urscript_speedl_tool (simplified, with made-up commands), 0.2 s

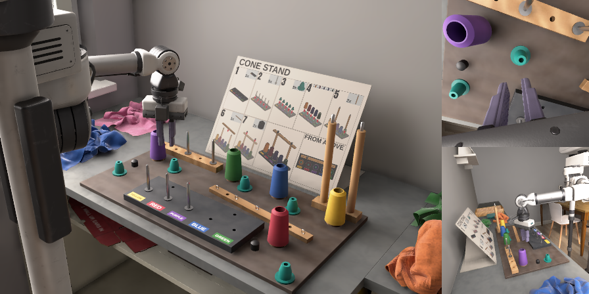R -141 576 1249, 0 100 -1, 99 0 -14, 19. Base. Camera 687, 0 43 90, 100 -1 0

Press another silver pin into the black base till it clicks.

speedl(in_tool([0.220, 0.061, -0.036, -0.01, 0.00, 0.62]), a=5)
rq_move(212)
set_base([0.000, 0.000, 0.00])
